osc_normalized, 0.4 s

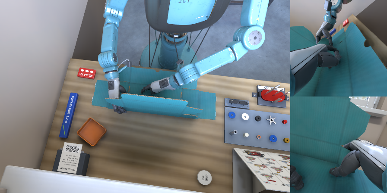R 485 -331 28, 46 41 -78, 87 -37 32, 51, tips 15 15 125, 21 81 125, 4 79 125. L 429 -186 1, 1 -15 -99, -12 98 -15, 0, tips 33 -78 95, 29 -109 121, 5 -40 64. Base. Camera 785 -274 969, -33 4 -94, 11 99 0

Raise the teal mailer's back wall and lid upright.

[-0.016, -0.039, -0.084, -0.012, -0.001, -0.004, 0.00, -0.008, -0.004, -0.002, 0.000, 0.000, 0.000, 0.000, 0.000, 0.000, 0.000, 0.000, 0.000, 0.000, 0.000, 0.000, 1.00, 0.000, 0.000, 0.000, 0.000, 0.000, 0.000, 0.000, 0.000, 0.000, 0.000, 0.000, 0.000]
